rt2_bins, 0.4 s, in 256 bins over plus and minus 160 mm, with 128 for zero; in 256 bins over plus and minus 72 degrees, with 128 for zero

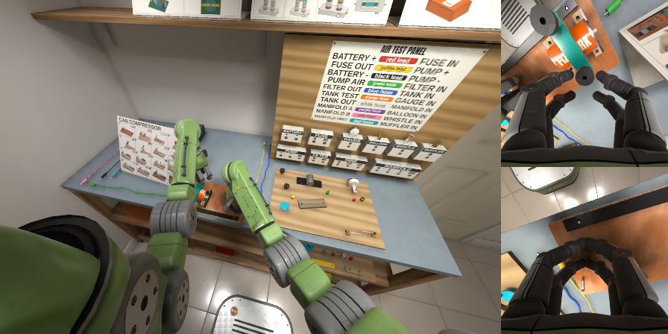R 478 159 32, 0 1 -100, 28 96 1, 0, tips 19 -4 145, 18 5 145, -18 5 145, -18 -4 145. L 548 347 125, 0 0 -100, 60 80 0, 33, tips 18 25 147, 18 -24 147, -18 -22 146, -18 22 146. Base. Camera 107 18 745, 65 15 -74, 23 -97 0

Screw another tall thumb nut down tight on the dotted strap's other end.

0 128 128 128 128 128 128 255 128 128 128 128 128 128 128 128 128 128 128 128 130 139 128 128 128 215 189 128 128 128 128 128 128 128 128 128 128 129 129 128 128 128
